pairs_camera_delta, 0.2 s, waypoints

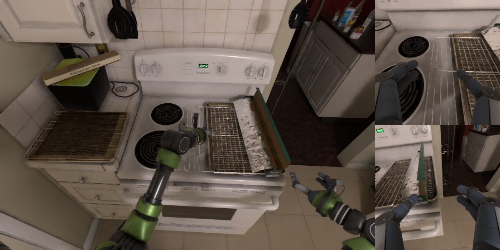R 429 187 684, 8 -39 92, 100 7 -6, 76, tips 0 -47 146, 12 46 147, -12 46 147. L 28 13 842, -2 -22 98, 99 11 4, 75, tips 0 47 145, 12 -46 147, -12 -46 147. Camera 785, 0 -67 -74

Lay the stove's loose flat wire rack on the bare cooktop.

R: position x=+0 y=+19 z=+21 grip=+1 thumb thumb_x=+0 thumb_y=-1 thumb_z=+0 index index_x=+0 index_y=+0 index_z=+0 middle middle_x=+0 middle_y=+0 middle_z=+0 | L: position x=+0 y=+19 z=+21 grip=+1 thumb thumb_x=+0 thumb_y=+0 thumb_z=+0 index index_x=+0 index_y=+0 index_z=+0 middle middle_x=+0 middle_y=+0 middle_z=+0
